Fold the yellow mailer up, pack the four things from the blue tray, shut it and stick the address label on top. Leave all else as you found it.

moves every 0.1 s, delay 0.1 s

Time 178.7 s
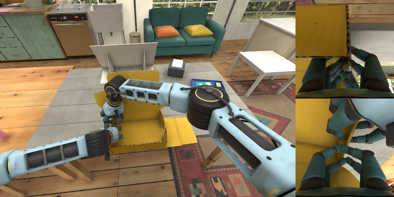C546 R456633339472596500414475456000t519488630i519497621m481509628r481497624e539567304 L459642328495579561400500491003t518511628i519492627m481493629r481512629e393587262 E494546

Rt500498501
Rt500509496i500500502m500488494r500503499
Rt500520489i500487493m500472483r500517489
Rt500524484i500480485m500467475r500524481 Li500522487m500532475r500466475
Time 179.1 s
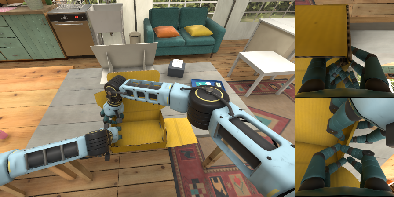C546 R456633339472596500414475456000t519489630i519497621m481509628r481497625e539567304 L459642328495579561400500491003t518511628i519492627m481493629r481512629e393587262 E494546

Rt500516491i500487492m500477485r500517489
Rt500509496i500495498m500486492r500508496
Rt500503499i500504503m500496498r500499501
Rt500497502i500513507m500505502r500490505
Rt500497502m500505502
hold
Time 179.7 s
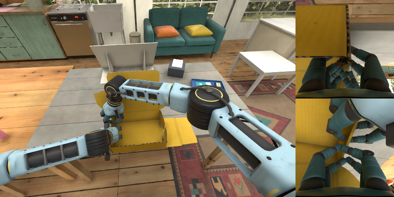C546 R456633339472596500414475456000t519486631i519497621m481511629r481497625e539567304 L459642328495579560400500491003t518511628i519492627m481493629r481512629e393587262 E494546

Rt500505498i500505504m500492497r500499501
Rt500517491i500492495m500476486r500514492
Rt500524484i500481485m500466474r500525481
Rt500519489i500484489m500473481r500521485
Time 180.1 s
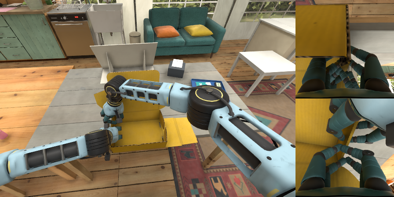C546 R456633339472596500414475456000t519490629i519497621m481507628r481498624e539567304 L459642328495579560400500491003t518511628i519492627m481493629r481512629e393587262 E494546

Rt500512494i500492495m500482488r500512492
Rt500505498i500500501m500491495r500503498
Rt500499501i500509505m500500501r500495503
Rt500496502i500513507m500505502r500490504
Rt500497502r500490505
hold
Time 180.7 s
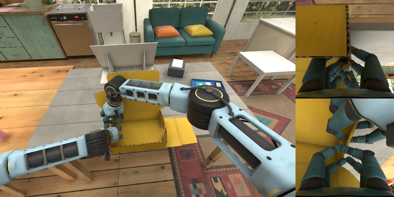C546 R456633339472596500414475456000t519485631i519498621m481512630r481497624e539567304 L459642328495579560400500491003t518511628i519492627m481493629r481512629e393587262 E494546

Rt500506498i500504504m500492497r500500501 Li500522488m500533475r500465475
Rt500517491i500491496m500476486r500514492
Rt500525485i500480486m500466475r500525482
Rt500517490i500486491m500475483r500519487
Rt500510495i500493497m500484491r500510494
